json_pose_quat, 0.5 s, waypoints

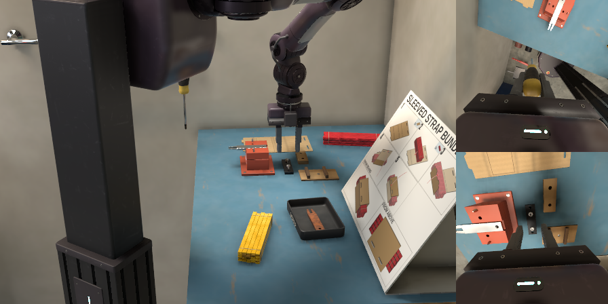R 499 -96 62, 0 0 -100, 56 -83 0, 38. L 379 157 268, 0 0 -100, -64 -77 0, 29. Base. Camera -843 -795 707, 76 51 -40, 55 -84 -2
{"right": {"position": [0.499, -0.096, 0.062], "rotation": [0.001, -0.955, -0.295, -0.002], "gripper": 0.038}, "left": {"position": [0.379, 0.157, 0.268], "rotation": [0.001, 0.941, -0.338, 0.000], "gripper": 0.029}, "base": [0.000, 0.000, 0.000]}

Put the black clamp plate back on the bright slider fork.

{"right": {"position": [0.498, -0.095, 0.015]}, "left": {"position": [0.379, 0.158, 0.268], "rotation": [0.002, 0.941, -0.339, -0.001], "gripper": 0.000}}
